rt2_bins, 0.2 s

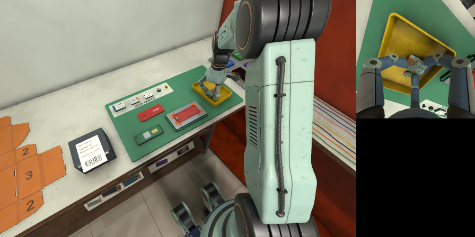R 434 -269 825, 0 0 -100, -10 99 0, 36, tips 0 -25 131, 25 11 132, -24 12 132. Base. Camera 46 171 1384, 50 -32 -81, -53 -84 0

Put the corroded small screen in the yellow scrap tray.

0 128 127 126 128 128 128 217 128 128 128 128 128 128 128 128 128 128 128 128
